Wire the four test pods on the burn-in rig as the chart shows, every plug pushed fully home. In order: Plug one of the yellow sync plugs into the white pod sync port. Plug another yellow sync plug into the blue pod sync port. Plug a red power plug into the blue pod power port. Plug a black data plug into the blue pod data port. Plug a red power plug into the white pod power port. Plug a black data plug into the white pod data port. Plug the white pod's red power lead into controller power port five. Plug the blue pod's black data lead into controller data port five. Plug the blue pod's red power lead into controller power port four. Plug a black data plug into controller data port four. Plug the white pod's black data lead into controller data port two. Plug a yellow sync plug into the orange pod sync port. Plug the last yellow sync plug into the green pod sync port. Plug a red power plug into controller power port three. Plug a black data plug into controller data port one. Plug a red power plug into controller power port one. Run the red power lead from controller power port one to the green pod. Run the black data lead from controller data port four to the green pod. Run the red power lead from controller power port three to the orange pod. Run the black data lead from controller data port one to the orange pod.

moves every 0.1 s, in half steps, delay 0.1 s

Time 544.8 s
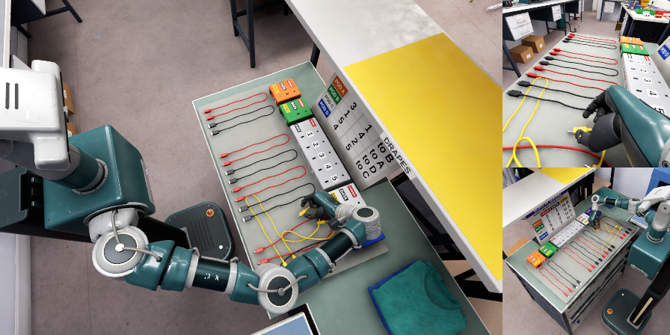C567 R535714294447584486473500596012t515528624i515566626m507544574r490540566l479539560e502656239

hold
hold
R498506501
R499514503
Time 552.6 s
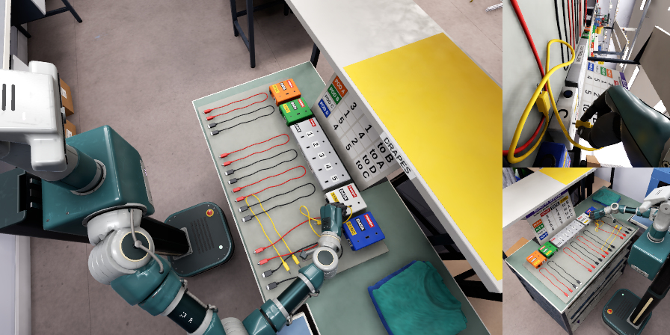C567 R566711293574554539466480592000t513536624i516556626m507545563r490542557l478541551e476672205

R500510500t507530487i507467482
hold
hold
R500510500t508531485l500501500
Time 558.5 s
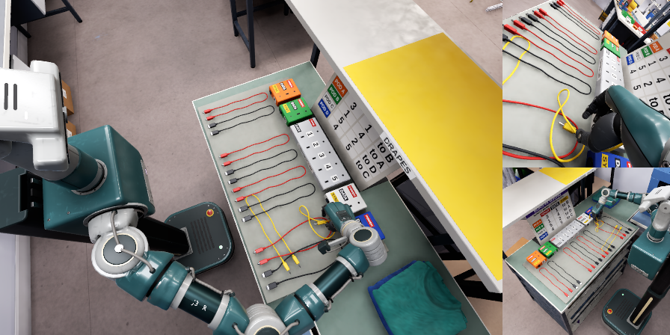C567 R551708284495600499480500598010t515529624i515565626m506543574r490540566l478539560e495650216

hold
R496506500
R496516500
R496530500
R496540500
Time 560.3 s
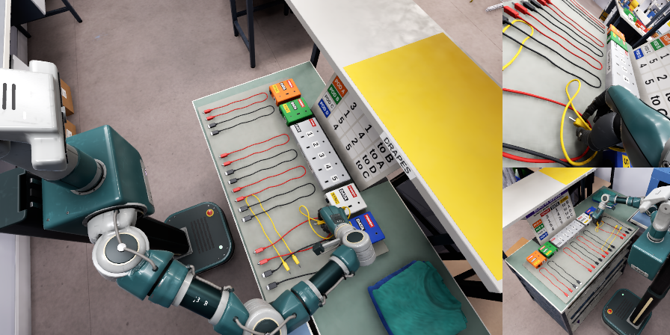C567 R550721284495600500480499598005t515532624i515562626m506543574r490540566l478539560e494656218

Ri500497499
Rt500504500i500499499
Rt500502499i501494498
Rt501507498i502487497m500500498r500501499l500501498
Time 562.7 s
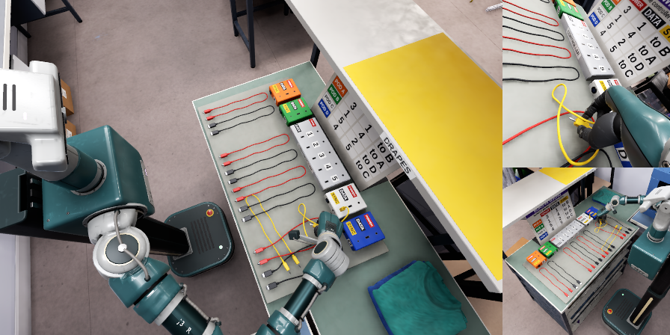C567 R545714279496600502545500589000t515536624i516557625m507545563r490543555l478542551e482648198

R482510492502554499500
R481518490503552501500
R484522491501548502500
R489522492500536500500
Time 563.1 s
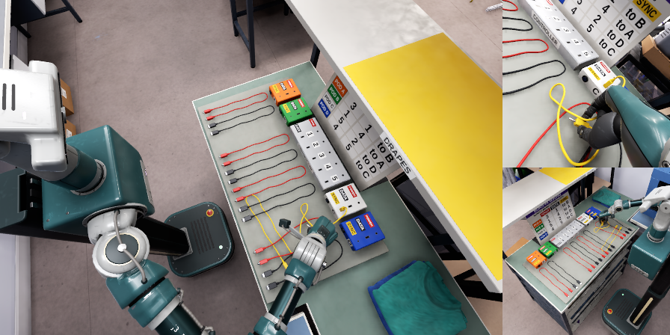C567 R541717277497600504575500566000t514536624i516557625m507545563r490543555l478542551e479646194

R492518498500524500500
R496514500500512500500
R497510499
Rt502509497i502490496m500500502r500499502l500499501
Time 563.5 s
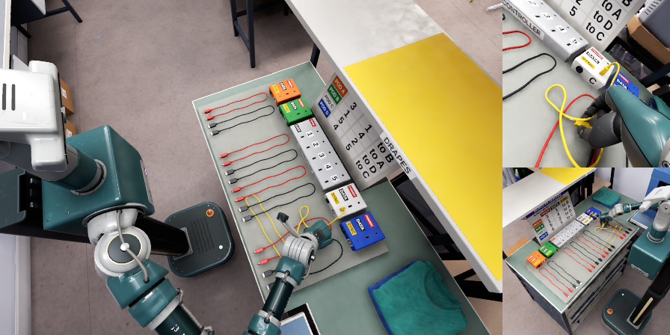C567 R540721276497600505586500551000t514536624i516557625m507545563r490543555l478542551e478648193

R497502499t501500500i500500499m500497504r500498506l501498505
Rt501494501i499506500m500499509r500499506l501499506
Rt500493501i498507500r500498507l501498507
Rt500493500i498507500m500501505r500499505
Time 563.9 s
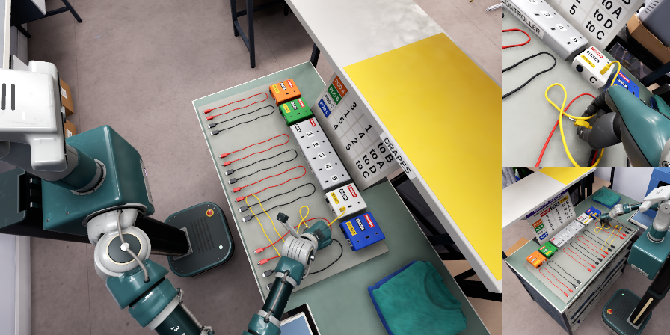C567 R540721276497600505586500551002t515534624i516560625m507543568r490542561l479540555e478648194

Rt500495500i499504500r500499503
Rm499500502
Rr500500501
Rt500501500m500500501
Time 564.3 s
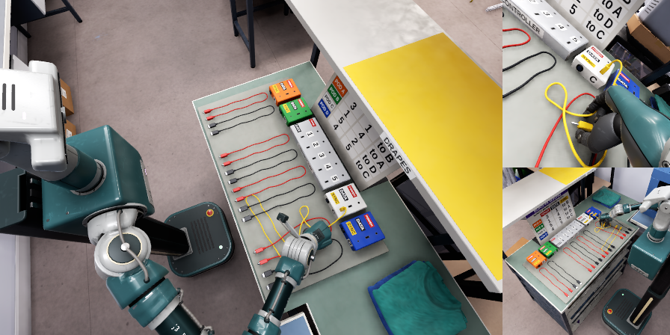C567 R540721276497600505586500551012t515528624i515566625m506544573r490540565l479539559e478648194

Rt501507499i501493499m500500499r500500499l500500499
Rt501513497i502487497m500500497r500500497l501500497
Rt501515496i502485496m500500497
Rt499494501i499504501m500500502r500500502l500500501
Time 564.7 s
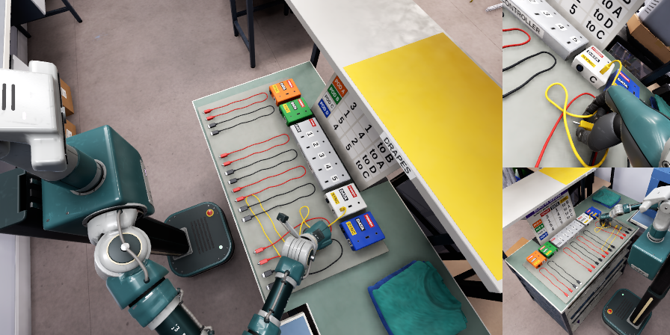C567 R540722276497600505586500551003t516534623i516561624m506544573r490540565l479539558e478648194

Rt499491502i499507502m500500503r500500502
Rt500491502i499507502r500500502
Rt500497501i499505501m500500501
hold
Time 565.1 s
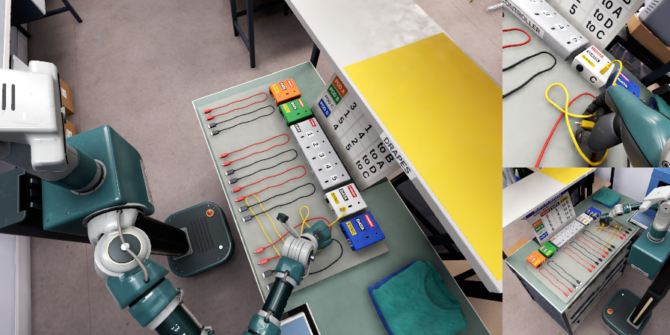C567 R540721276497600505586500551011t515528624i515565626m506544574r490540566l479539559e478648193

R498496501t500501500
R498492501i500501500
R500484504
R506478511i500499500
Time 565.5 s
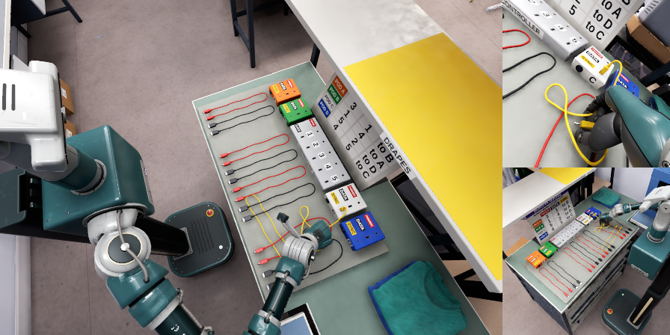C567 R540721276497600505586500551012t515528625i515568626m506544575r490540566l479539559e478648193

R518478520i500498499
R531486531
R537486534503498501500i500498500
R534480529506498503500i500499500
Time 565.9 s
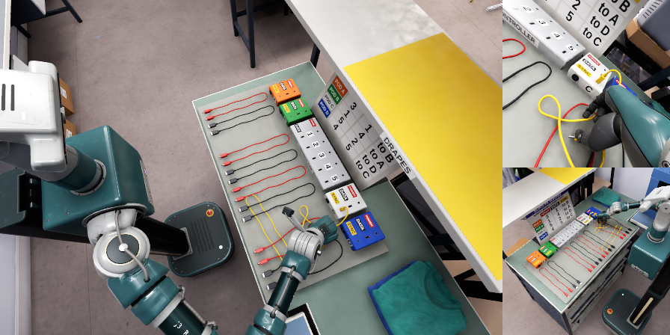C567 R545717280497600505586500551011t515528625i515565625m506543575r490540566l479539559e481648196

R525470512514494508500
R513464491522490515500
R508468468527488520500
R507482458533486523500
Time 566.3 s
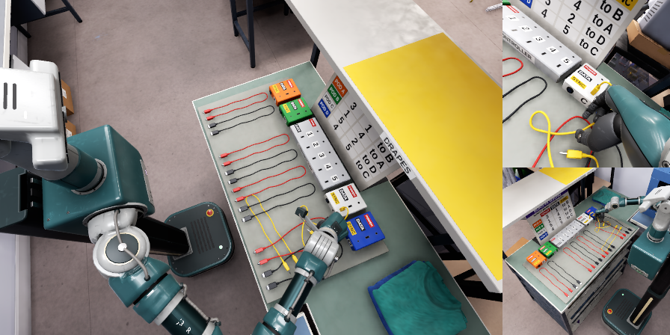C567 R550711281488598516583501555011t515528625i515565625m506543575r490540566l479539559e483648198

R507496451536484528500
R508502448537484530500
R508504448538484527500
R506508453536484524500
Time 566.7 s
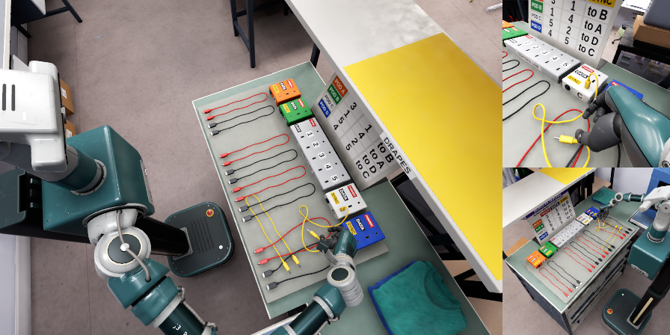C567 R551710271467587536577502564011t515528625i515565625m506543575r490540566l479539559e480649196

R503508464528486519500
R499508478518492513500
R497506490508496507500
R496502497
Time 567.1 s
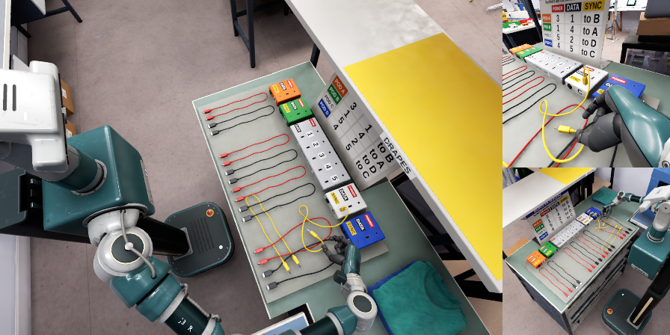C567 R552712265454575548572500569011t515528625i515565625m506543575r490540566l479539559e482655200

hold
hold
R492504507497498499500
R485510515496496497500
R475516525494496494500e497498495
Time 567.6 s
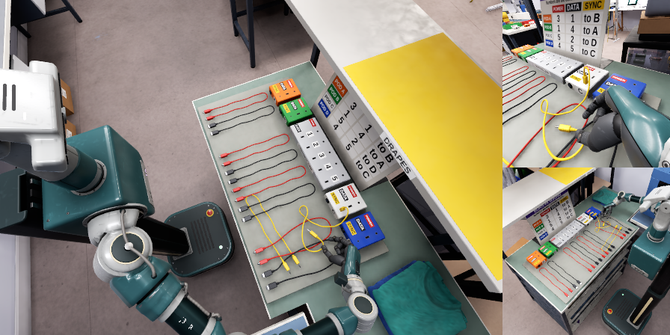C567 R551713265453575548571500570011t515528625i515565625m506543575r490540566l479539559e482656201

R469522531493494492500e496496493
R468524529493494492500
R473524526494496494500
R482522517
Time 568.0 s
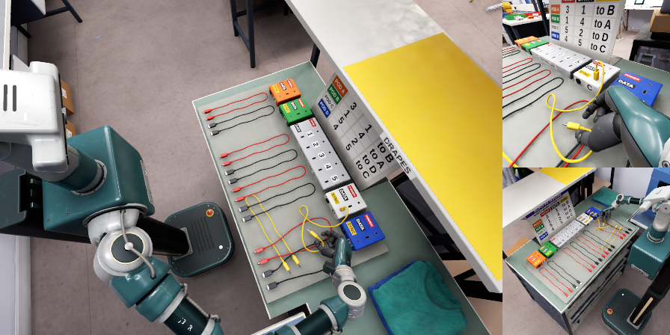C567 R546717270455578542568500573011t515528625i515565625m506543575r490540566l479539559e481655199

R488520511
R492514507
R496508505
R496502502
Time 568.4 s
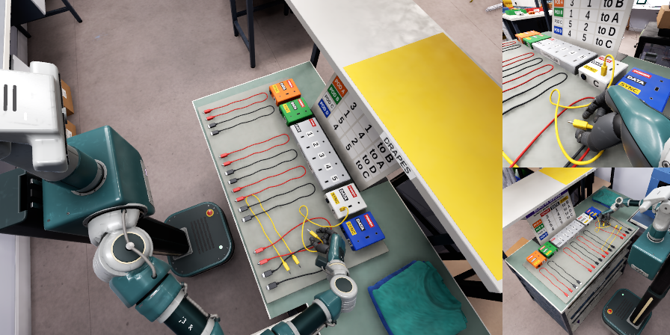C567 R544722273455580541568500574011t515528625i515565625m506543575r490540566l479539559e481657200

R496502502
Rt500504500i500498500
Rt499506500i500496500
Rt499506500i500495500
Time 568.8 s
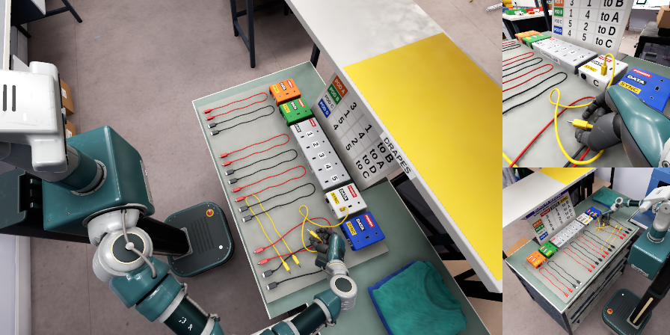C567 R544722272456580541568500573010t516529625i515564625m506543575r490540566l479539559e481657200

Rt499507499i500495500
Rt499508499i500495500
Rt499508499i501495500
Rt499502499
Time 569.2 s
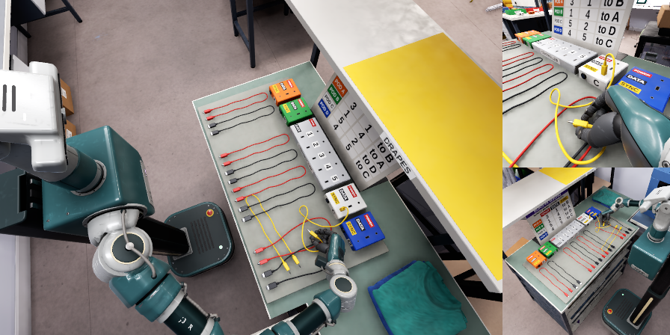C567 R544722273455580541568500574003t516533625i516558626m506543575r490540566l479539559e481657200

Rt499508497i501494498m500500499
Rt500514495i502489495m500500497r500500497l500501498
Rt500519494i502486494l501500497
Rm500500497r500500497l501501497
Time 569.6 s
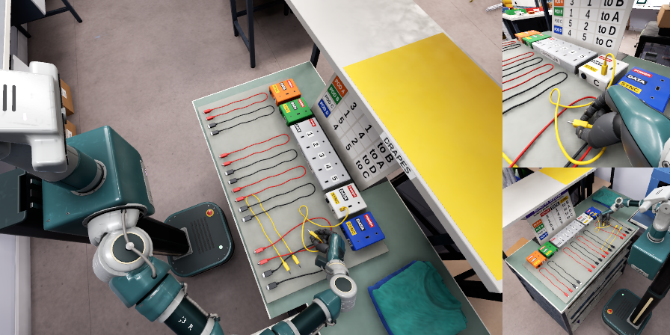C567 R544722273455580541568500574001t516534625i516556625m506544573r490540564l478539558e481657200

Rm500500497r500500497l501501498
Rm500500497r500500497l500500498
Rm500500497r500500497l500500498
hold
Rm500500497r500501497l500501498
R496494502499498498500
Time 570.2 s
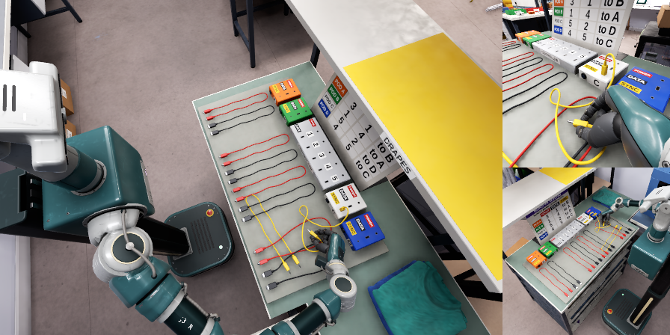C567 R544722273455580541568500574000t516535625i516556625m506544568r490540559l479540554e481657200

R496484502m500500497l500501498
R498466501496496493500t501514495i502488495m500500497r500501499
R500450500492490489500t501509497i501492497l500501499
R503436501485482481500t501507498i501494498m500501498r499501499
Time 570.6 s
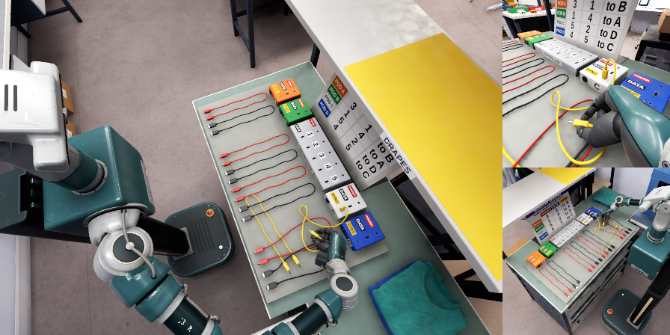C567 R544718273457582538566499575000t515535624i516557625m507544564r490541557l478541552e481656199

R507428501481476474500t501508498i501492498m500501500r499501500
R512426500480474468500t501507498i501493498
R513432500480472463500t501508498i501492498
R515442499481470460500i501493498l501500501
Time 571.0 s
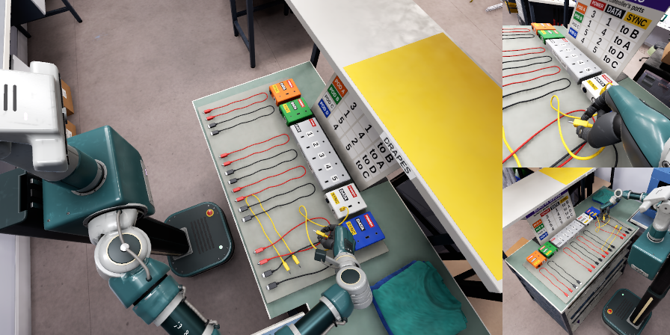C567 R547704272469593521552498585001t516535625i516557626m507545564r490542557l478542551e482649198

R517452498482468459500e507474501
R519458497485468460500
R519462494485470460500
R519466494487470459500
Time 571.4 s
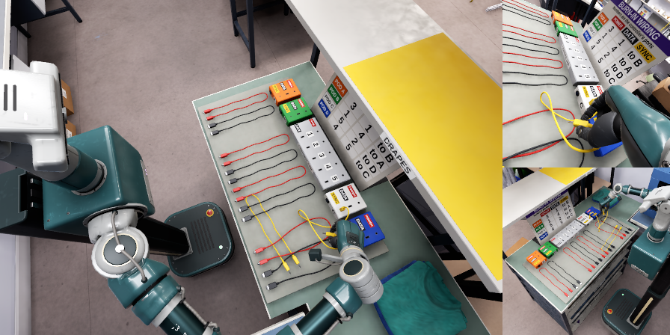C567 R552695270494600505530497595001t516535625i516558626m507545564r490542557l478542552e483644197

R521472493490470457500
R523480492494470455500
R523490492497470456500
R526498490499470457500
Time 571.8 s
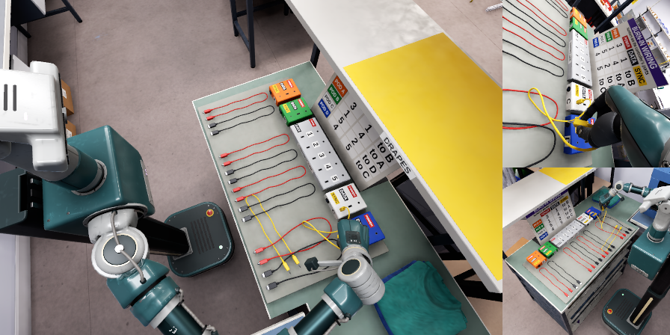C567 R559690268524597501508497600001t516535625i516558626m507545564r490542557l478542552e482642196

R528504489502470458500
R527508487504470457500
R528510489504472457500
R527520492503474460500
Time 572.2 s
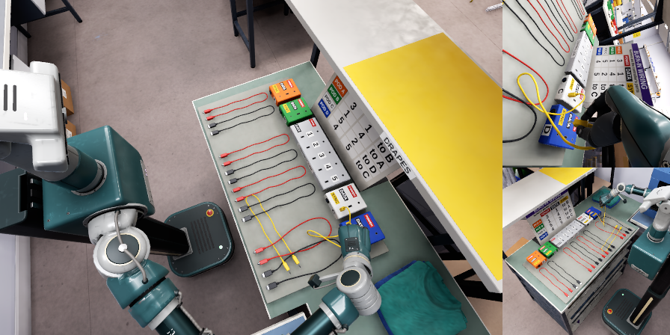C567 R566691266551585511485496599001t516535625i516558626m507545564r490542557l478542552e479644194

R529530498503476464500
R528544501505480472500
R526550506505484479500
R520546507503490485500e512532523
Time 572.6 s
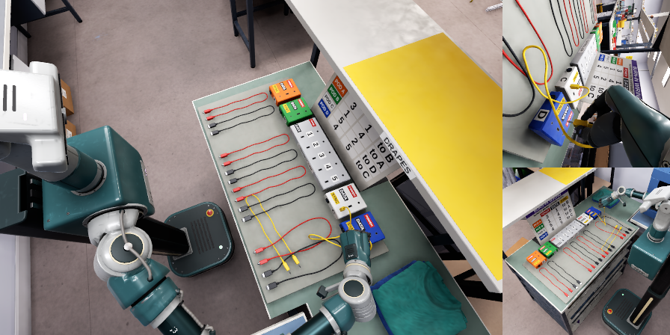C567 R573698266566571523469498595001t516535625i516558626m507545564r490542557l478542552e479650195

R515536507501494490500e509526520
R507524505e508516514
R502514504
hold
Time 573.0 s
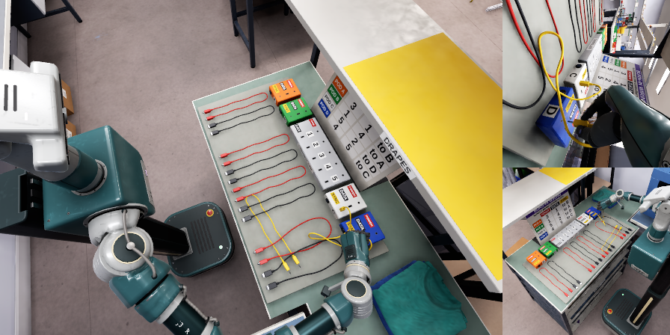C567 R576705267569567526465499594001t516535625i516558626m507545564r490542557l478542552e480656199

hold
hold
R499502498501500502500
R499506498500500504500
R499510498500500504500
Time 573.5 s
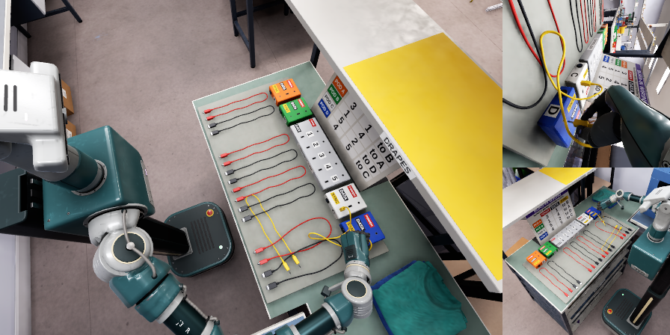C567 R576706267568568526465498594001t516535625i516558626m507545564r490542557l478542552e481656199

R498510501
R498508501501500502500
R498506501
hold
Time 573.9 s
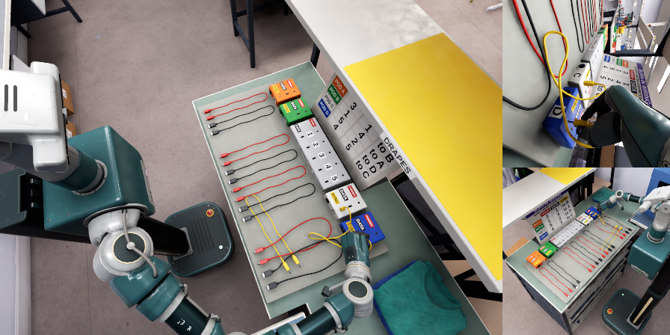C567 R576708267567569527466497594001t516535625i516558626m507545564r490542557l478542552e481657200

hold
hold
R496504500t502511497i502488496
R497508499t502514495i503485494
R497512499l500500499
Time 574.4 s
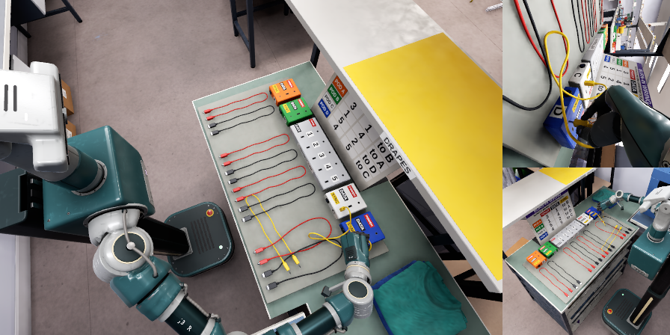C567 R576708267567569527466497594001t516535625i516557626m507545564r490542557l478542552e481657200

R499516498t502518494i503481493m500500499r500501499
R499518498t502521493i503479491
R499516498t503523491i504476489
Rt504525489i505472486
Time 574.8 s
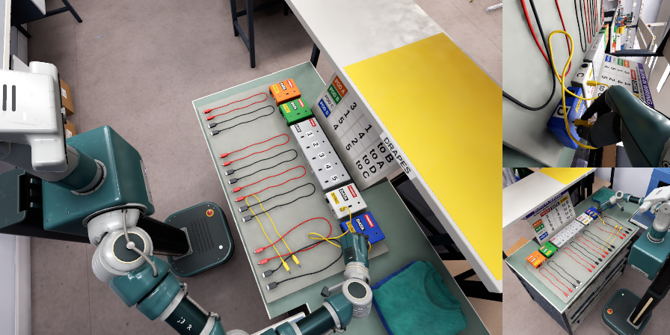C567 R576710266567569527465497594000t516536624i517557626m507545563r490543557l478542551e481659201

Rt506528488i503469484
Rt508529487i505469483r500500499
Ri506470484
Rt508530486i506469484
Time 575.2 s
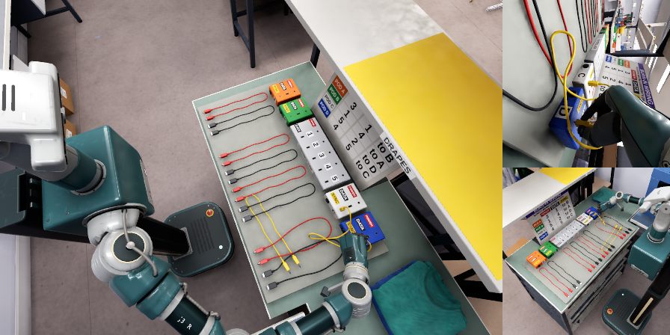C567 R576711266567569527465497594000t514536624i516557625m507545563r490543556l478542551e481659201

R499510498
R499512498
R499514498t508530486i506469483
R500516500
R500518500t509530486
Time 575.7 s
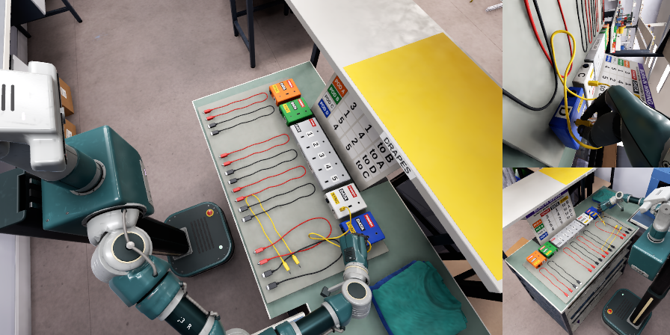C567 R576711266567569527465497594000t514537624i516557626m507545563r490543556l478542551e481659201

hold
R499518498
hold
hold
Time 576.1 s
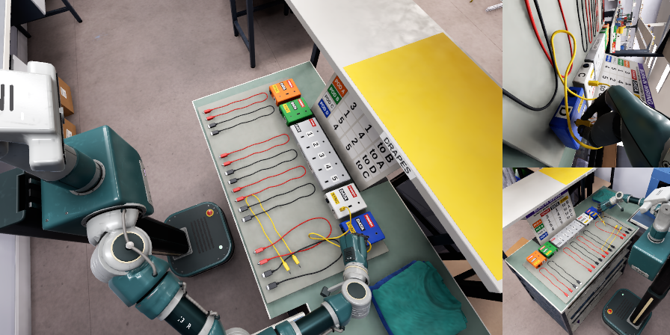C567 R576711266567569527465497594000t514537624i516557625m507545563r490543556l478542551e481660202

R500518500
R500520500
R500522500
R499524498t511530486
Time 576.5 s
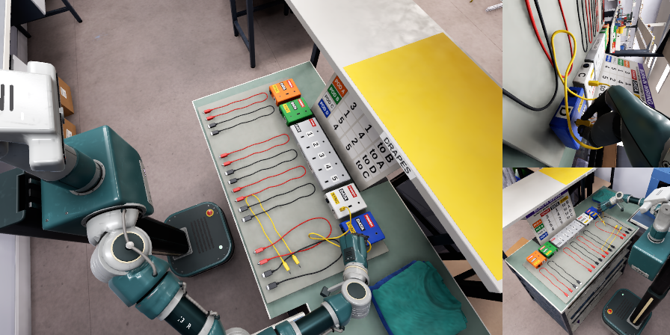C567 R576711266567569527465497594000t514537624i516557625m507545563r490543556l478542551e481660202

hold
R501518497
hold
hold
R498508501t506516494i503483493
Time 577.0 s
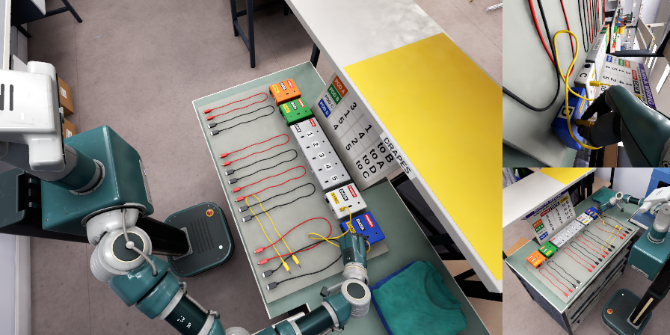C567 R576712266567569527465497594000t514537624i516557625m507545563r490543556l478542551e481660202

R496498502t500499500i500499500
R497498504i500501500
Rt500499500i500501500
Rt501499500i500501500
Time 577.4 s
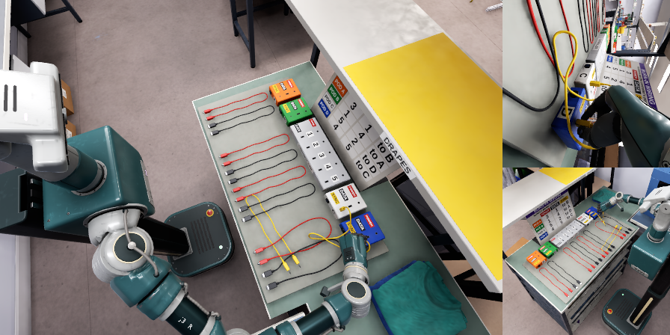C567 R576712266567570527466497594002t514535624i516559626m507545563r490543556l478542551e481660201

Rt501498500i500502500
Rt501496500i500504499m500499504r500498504l500499503
Rr500499503
Ri499502500m500499507r500498507l501498506
Rm500500505l500499503
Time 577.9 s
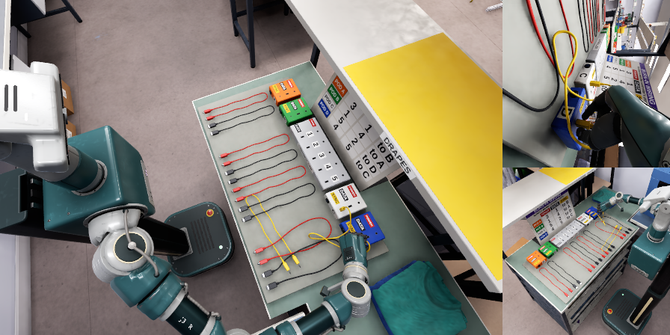C567 R576712266567569527466497594007t515531624i516563625m507544566r490542559l478541553e481659201

Ri500499500m499501504r500500504l500500503
Ri500499500m499500502r500500502l500500502
Rm500500502r500500502
Rm500500502
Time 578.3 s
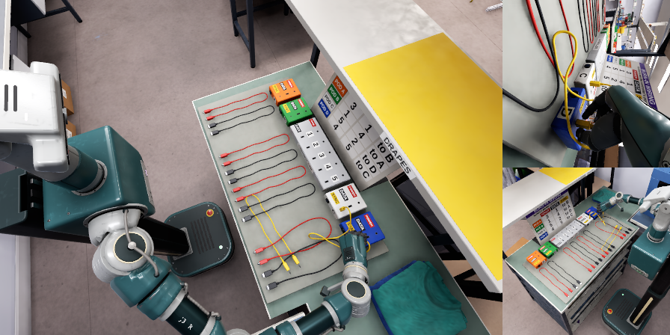C567 R576712266567569527466497594008t515530624i515563626m506544572r490541565l478540558e481659201

R496496500m500500502l501500501
R493492499m500500502
R487486498t500499500i500501500
R477476495499500503500
R466466491497498506500t500498500i500502500l500499501
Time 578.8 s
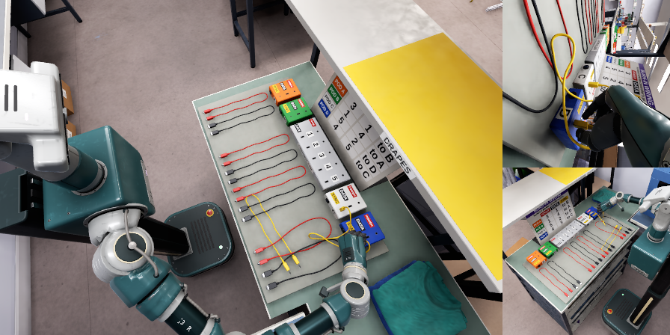C567 R575710266567570526466497594009t515530624i515564626m506544574r490541566l479540559e480659200

R454448491493498515500e488454470
R443436492491498525500e492446473
R437432493487500534500
R433440493483500544500
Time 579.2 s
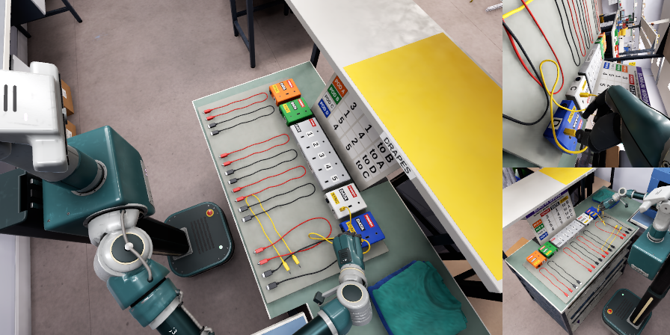C567 R565700264557579523465498594011t515528624i515565626m506544574r490541566l479539560e477650194

R433454493481498549500
R431472494481498549500
R432486496481498549500
R432496496479498550500
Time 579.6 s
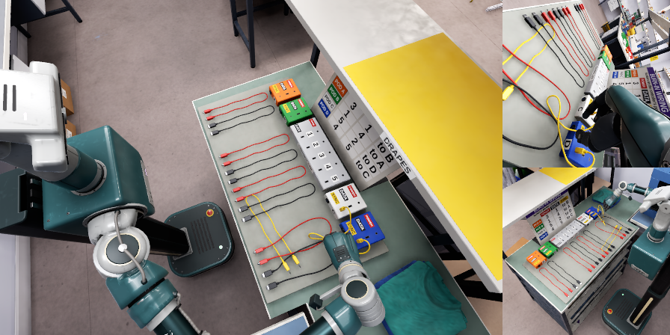C567 R550692261528595512465498594011t515528624i515565626m506544574r490541566l479539560e478644193

R432506496479498550500
R433512498481500549500
R435516497481500549500
R434522495481500549500e517506518
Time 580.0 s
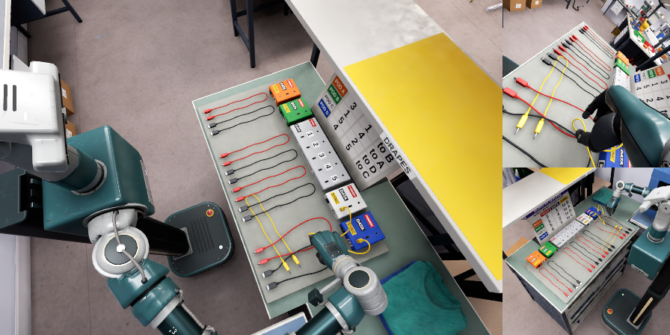C567 R535694260493600499465499594011t515528624i515565626m506544574r490541566l479539560e481644196

R435530494483498548500
R436536496484498545500
R441546496483500544500
R443554497484500541500
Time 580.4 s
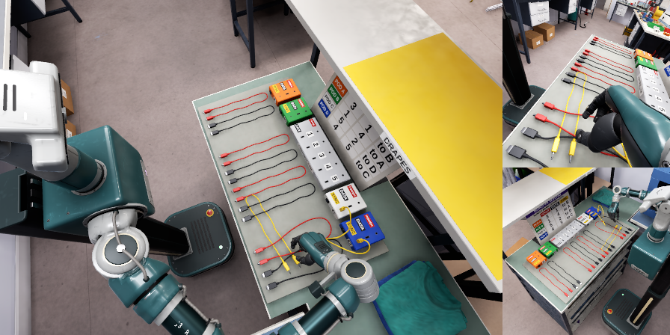C567 R521700258461591486465499594011t515528624i515565626m506544574r490541566l479539560e484646199

R451556497485500535500
R458550498489500529500
R470538498491500521500
R479524500496500514500
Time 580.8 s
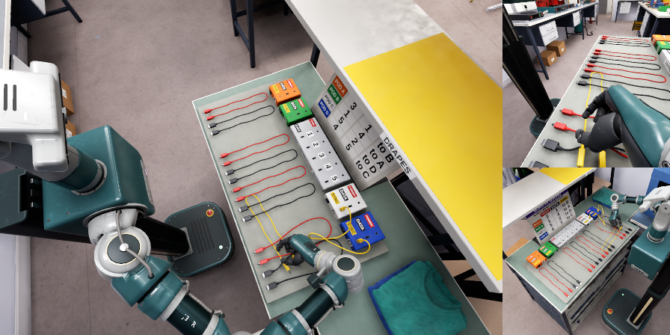C567 R511710257441577478465500594011t515528624i515565626m506544574r490541566l479539560e485652203

R489510501498500505500
hold
hold
hold
R490504499
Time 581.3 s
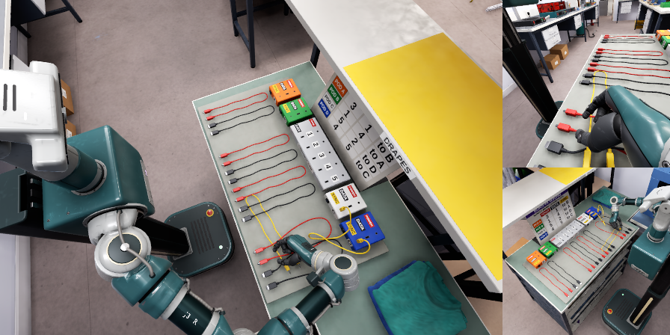C567 R509712257437575477465500594011t515528624i515565626m506544574r490541566l479539560e486654204

R482510496
R470518491
R464524488
R461526487e485496481
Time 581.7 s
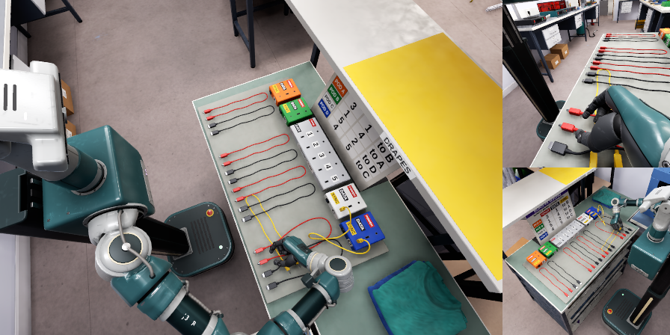C567 R505715255438575477465500594011t515528624i515565626m506544574r490541566l479539560e484654202

R466526489
R476522493
R485520497
R490514499
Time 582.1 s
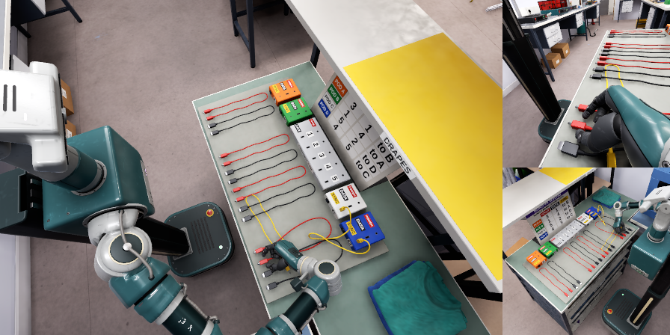C567 R499720253438575477465500594011t515528624i515565626m506544574r490541566l479539560e481654198

R496510500
hold
Rt499503500i500497500
Rt499505500i500495500
Ri500494500
